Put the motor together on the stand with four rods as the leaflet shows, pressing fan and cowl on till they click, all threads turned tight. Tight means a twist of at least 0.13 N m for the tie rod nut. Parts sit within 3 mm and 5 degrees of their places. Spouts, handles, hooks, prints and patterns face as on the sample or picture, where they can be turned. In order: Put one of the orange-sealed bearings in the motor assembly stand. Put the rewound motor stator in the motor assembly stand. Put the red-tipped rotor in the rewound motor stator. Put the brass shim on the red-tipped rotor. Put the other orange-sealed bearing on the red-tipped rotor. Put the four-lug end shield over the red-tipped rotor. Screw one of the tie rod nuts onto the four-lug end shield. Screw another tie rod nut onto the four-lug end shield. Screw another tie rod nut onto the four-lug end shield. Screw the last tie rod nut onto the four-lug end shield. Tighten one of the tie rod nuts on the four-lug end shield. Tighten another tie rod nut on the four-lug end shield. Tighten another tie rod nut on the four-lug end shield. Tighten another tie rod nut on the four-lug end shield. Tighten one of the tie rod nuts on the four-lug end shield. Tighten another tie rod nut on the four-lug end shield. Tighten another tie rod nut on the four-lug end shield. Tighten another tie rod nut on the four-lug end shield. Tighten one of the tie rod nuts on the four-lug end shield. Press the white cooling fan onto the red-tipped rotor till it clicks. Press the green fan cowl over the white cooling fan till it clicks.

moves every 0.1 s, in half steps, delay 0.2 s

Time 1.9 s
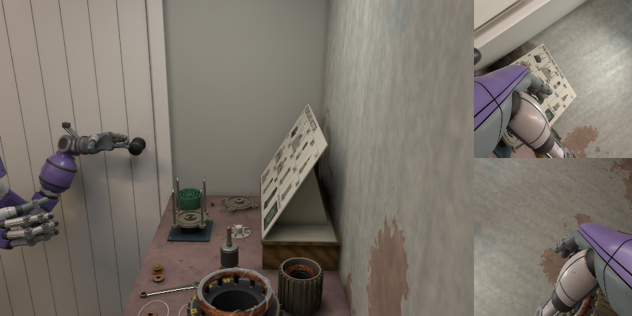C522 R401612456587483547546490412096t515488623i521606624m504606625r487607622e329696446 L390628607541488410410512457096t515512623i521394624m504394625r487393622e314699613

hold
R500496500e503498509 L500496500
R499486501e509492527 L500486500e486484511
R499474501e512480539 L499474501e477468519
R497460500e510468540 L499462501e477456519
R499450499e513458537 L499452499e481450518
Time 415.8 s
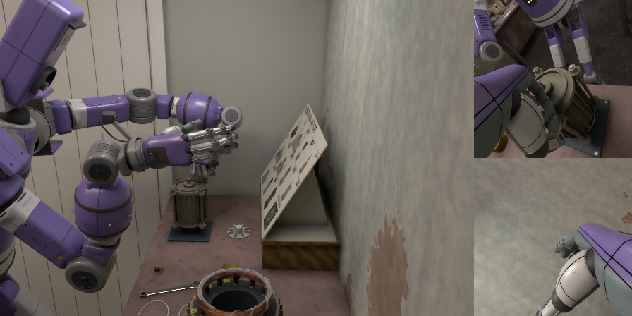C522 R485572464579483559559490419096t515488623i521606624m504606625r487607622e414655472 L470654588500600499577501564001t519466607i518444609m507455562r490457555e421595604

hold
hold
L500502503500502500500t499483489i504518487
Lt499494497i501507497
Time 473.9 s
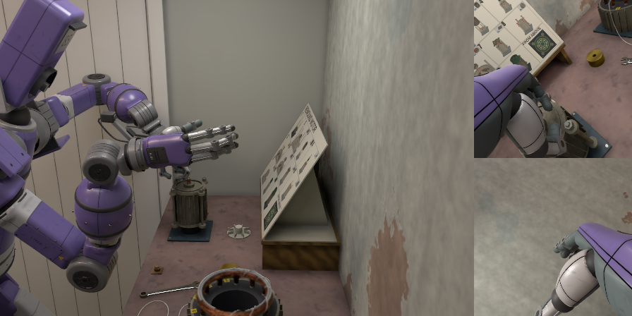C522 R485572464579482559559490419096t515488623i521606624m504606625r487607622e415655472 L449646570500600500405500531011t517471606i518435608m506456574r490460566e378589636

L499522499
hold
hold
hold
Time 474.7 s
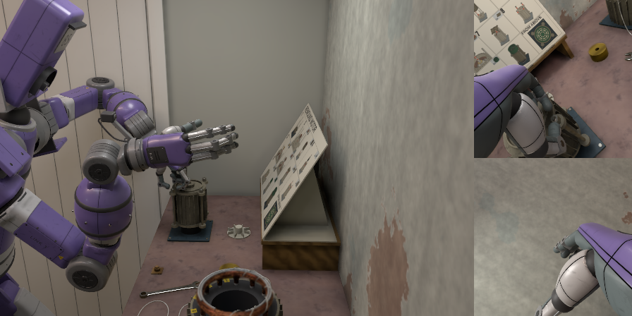C522 R485572464579482559559490420096t515488623i521606624m504606625r487607622e415655472 L448653569500600499404500526009t517470606i518435608m506456574r490460566e380592636

Lr500500501
hold
hold
Lt500495500i500505500
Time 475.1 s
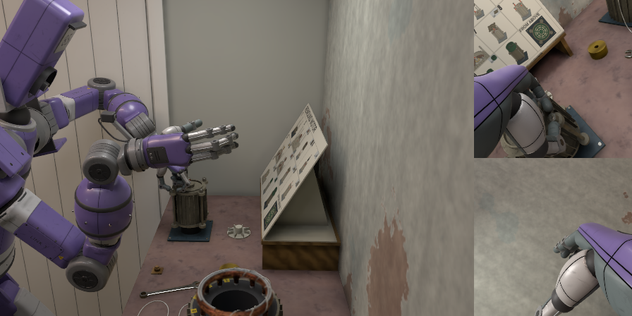C522 R485572464579482559559490420096t515488623i521606624m504606625r487607622e415655472 L449655569500600500403500526009t517470606i518436608m507457574r490460567e381592636

hold
Li501505500
Lt500502499i501505500
Lt500502499i500505500
Li499500500
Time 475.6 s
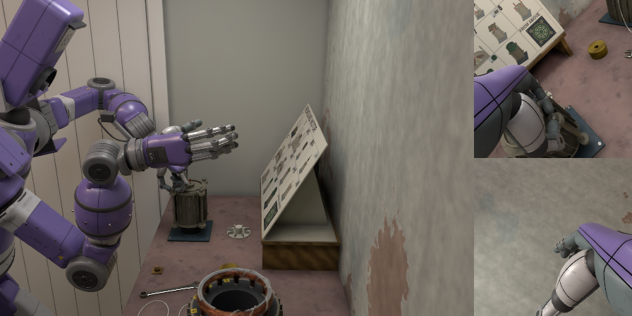C522 R485572464579482559559490420096t515488623i521606624m504606625r487607622e415655472 L448654569500600500403500526003t517467607i518441608m507457574r490460567e381592636

Lt501491496i501506495m500500498r500500498
Lt502483492i503512491m500500497r500500497
Lt502483492i503514491m500500497r500500497
Lt502483492i503515491m500500497r500500497
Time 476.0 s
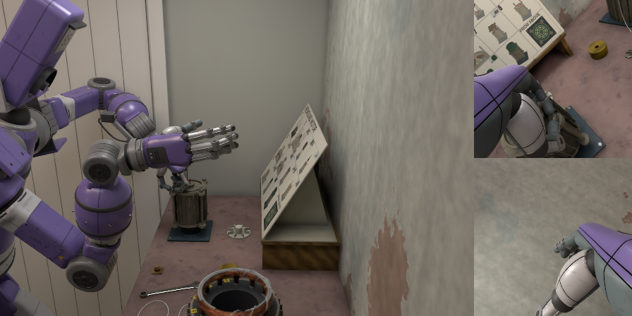C522 R485572464579483559559490420096t515488623i521606624m504606625r487607622e415655472 L449655569500600500403500526002t518467606i519443607m507456573r490460566e381592636

Lt502482490i504517489m500500497r500500497
Lt502480488i504519487m500500497r500500497
Lt503478486i505521485m500500497r500500497
Lm500500497r500499497
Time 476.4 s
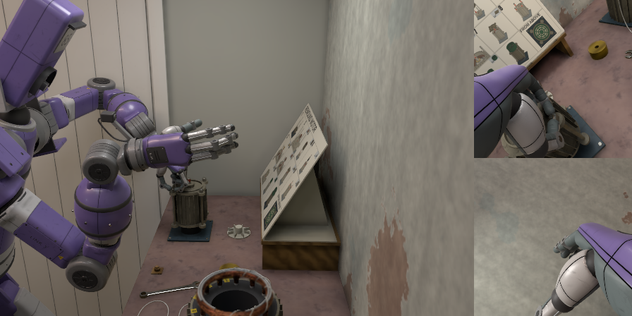C522 R485572464579482559559490420096t515488623i521606624m504606625r487607622e415655472 L448654569500600500403500526001t517466606i519443608m507456570r490460562e381592636

Lm500500497
Lm500500497r500499498
hold
Lt504478485m500499498r500499498
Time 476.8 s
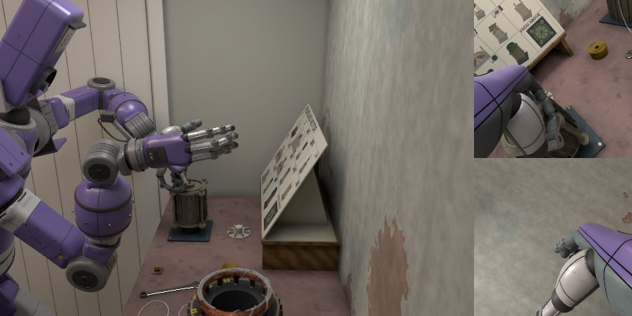C522 R485572464579482559559490420096t515488623i521606624m504606625r487607622e415655472 L448654569500600500403500526001t517466607i518443608m507456566r490459558e381592636

L501502501500508500500
L503502500500520500500
L503502500500528500500
L501504499500532500500
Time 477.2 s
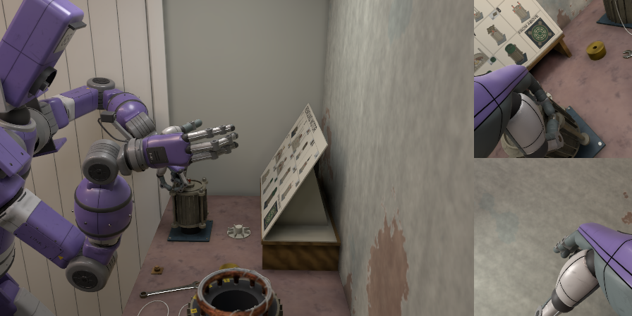C522 R485572464579482559559490420096t515488623i521606624m504606625r487607622e415655472 L448654569500600500405500530002t517466607i518443608m507455563r490458556e380592636

L501504499500526500500
L501504499500514500500
hold
hold
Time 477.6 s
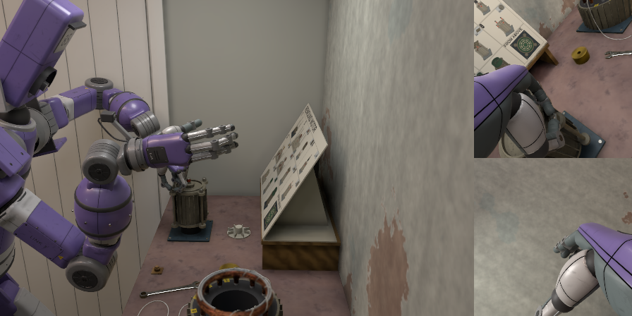C522 R485572464579482559559490420096t515488623i521606624m504606625r487607622e415655472 L449654569500600500412500548002t518466607i518443608m507455563r490458556e379592636

hold
hold
hold
hold
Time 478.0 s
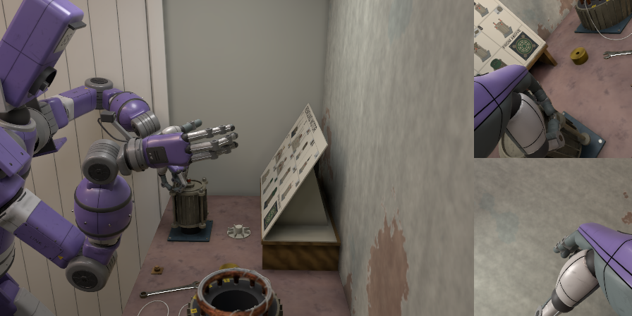C522 R485572464579482559559490420096t515488623i521606624m504606625r487607622e415655472 L449654569500600500412500548002t518466607i518443608m507455563r490458556e379592636

L501504499499510501500
L501504499499522501500
L501504499500526500500
L501504499500524500500
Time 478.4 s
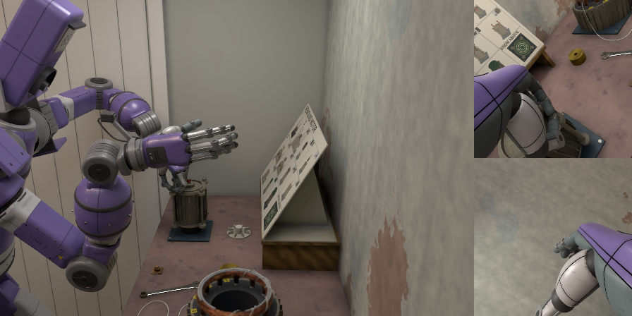C522 R485572464579482559559490420096t515488623i521606624m504606625r487607622e415655472 L449654569500600500415500553002t519466607i518443608m507455563r490458556e378592636

L500504497500516500500
hold
hold
hold
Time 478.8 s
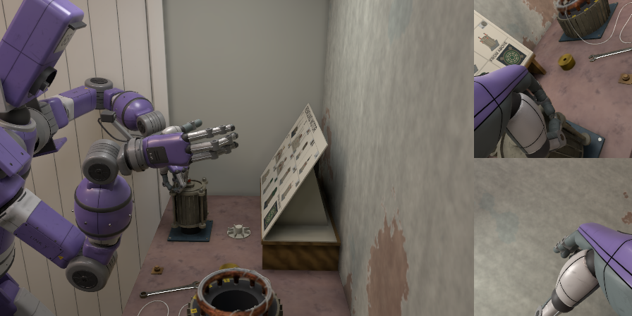C522 R485572464579482559559490420096t515488623i521606624m504606625r487607622e415655472 L449654569500600500423500564002t520466607i518443608m507455563r490458556e378592636

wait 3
L500504497501508501500t500478485i505521484m500500499r500499500
L500504497501514501500e509492497
L500504497500512500500
hold
hold
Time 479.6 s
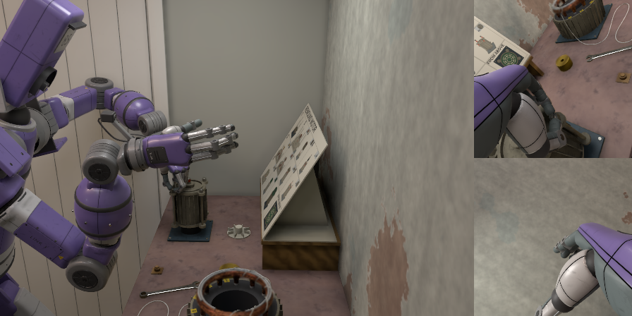C522 R485572464579483559559490420096t515488623i521606624m504606625r487607622e415655472 L449654569500600500426500567002t520466607i518443608m507455563r490457556e379592636

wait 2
L499502499t499480487i504519486
Lt499491495i502509495
Lt500501500i500501500
L499500499i500499500
L499490499t500502500i499498500
